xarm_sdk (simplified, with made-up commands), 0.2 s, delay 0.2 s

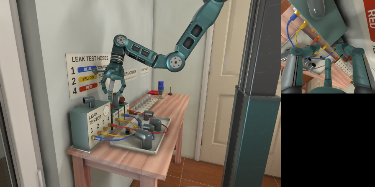R 524 154 1019, 27 -16 -95, 30 -92 24, 51, tips 0 -34 153, 29 17 152, -29 17 152. Base. Camera 148 839 1211, 30 -92 -24, -95 -31 1
arm.set_servo_cartesian([523.8, 153.8, 1018.8, 165.5, -11.6, 21.2])
arm.set_gripper_position(292)
arm.move_thumb(0.0, -34.0, 152.6)
arm.move_index(28.8, 16.6, 152.3)
arm.move_middle(-29.2, 16.9, 152.3)
base.move(0.0, 0.0, 0.0)

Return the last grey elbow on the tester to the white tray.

arm.set_servo_cartesian([560.7, 229.1, 1056.9, 166.8, -12.3, 15.2])
arm.set_gripper_position(293)
arm.move_thumb(0.0, -34.2, 152.6)
arm.move_index(29.3, 16.5, 152.3)
arm.move_middle(-29.7, 16.7, 152.4)
base.move(0.1, 0.0, 0.0)
